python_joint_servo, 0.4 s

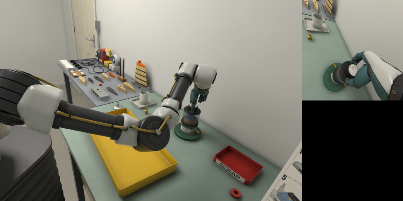R joints 39 57 76 57 -81 -10, 513 -598 151, 0 0 -100, 100 -3 0, 51, tips 15 13 124, 24 79 125, 6 79 125, -10 41 62, -22 39 55. Torso joints 319. Base. Camera -242 -536 552, 87 16 -47, 22 -97 8
arm.servo_j([0.682, 1.001, 1.332, 0.997, -1.422, -0.181])
arm.gripper.move(0.051)
arm.move_thumb(0.015, 0.013, 0.124)
arm.move_index(0.024, 0.079, 0.125)
arm.move_middle(0.006, 0.079, 0.125)
arm.move_ring(-0.010, 0.041, 0.062)
arm.move_little(-0.022, 0.039, 0.055)
torso.move(0.319)
base.move(0.000, 0.000, 0.000)

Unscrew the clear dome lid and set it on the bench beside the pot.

arm.servo_j([0.677, 0.818, 1.445, 0.349, -1.585, 0.605])
arm.gripper.move(0.049)
arm.move_thumb(0.015, 0.014, 0.124)
arm.move_index(0.025, 0.079, 0.125)
arm.move_ring(-0.010, 0.040, 0.066)
arm.move_little(-0.022, 0.039, 0.058)
